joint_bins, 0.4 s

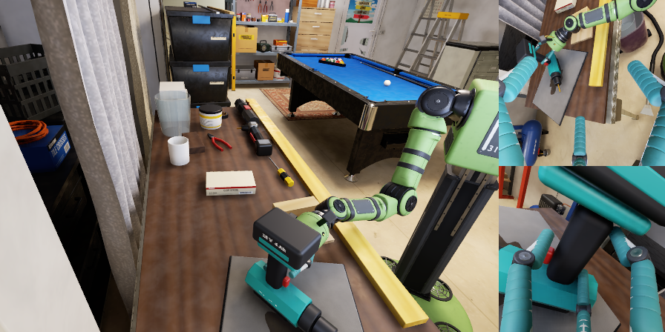R joints 25 -1 34 84 46 -26 62, 673 -424 121, 98 -21 1, -12 -48 87, 69. L joints 76 31 -43 80 -60 89 -62, 495 35 335, -19 -85 -49, -92 33 -22, 102. Torso joints 687. Camera 1042 -301 581, -75 -41 -52, -51 86 5

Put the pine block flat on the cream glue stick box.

108 111 140 190 104 89 149 173 128 128 128 127 128 128 128 255 128
